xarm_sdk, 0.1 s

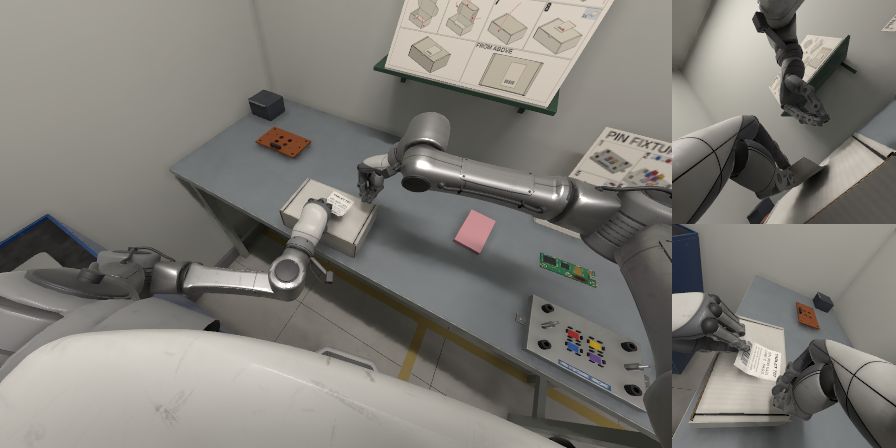R 561 59 949, -17 -2 -99, 58 80 -12, 0, tips 18 45 134, 25 56 135, 7 54 135, -11 56 132. L 509 162 924, 80 8 -60, -60 13 -79, 0, tips 17 -43 134, 19 -54 135, 7 -49 67, -11 -46 60. Base. Head 16 55. Camera 124 22 1439, 55 16 -82, 28 -96 0
right.set_servo_cartesian([561.3, 58.9, 948.8, -173.0, -7.0, 143.1])
right.set_gripper_position(0)
right.move_thumb(17.6, 45.0, 133.9)
right.move_index(25.4, 55.5, 135.5)
right.move_middle(6.9, 54.0, 134.8)
right.move_ring(-11.2, 55.6, 131.5)
left.set_servo_cartesian([509.1, 162.1, 924.1, -127.1, 8.8, -90.7])
left.set_gripper_position(0)
left.move_thumb(17.4, -43.4, 133.5)
left.move_index(19.3, -54.1, 135.2)
left.move_middle(6.9, -48.9, 67.3)
left.move_ring(-11.0, -46.5, 59.8)
base.move(0.0, 0.0, 0.0)
head.move(16.5, 55.0)

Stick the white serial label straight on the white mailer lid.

right.set_servo_cartesian([561.5, 59.0, 948.7, -173.0, -7.0, 143.1])
right.move_thumb(17.6, 47.6, 133.5)
right.move_index(24.7, 52.3, 134.7)
right.move_middle(6.6, 52.7, 134.2)
left.set_servo_cartesian([503.7, 163.0, 912.1, -127.2, 8.8, -90.7])
left.move_thumb(17.6, -61.2, 126.5)
left.move_index(21.4, -35.8, 126.9)
left.move_middle(6.9, -49.3, 67.2)
left.move_ring(-11.0, -46.5, 59.9)
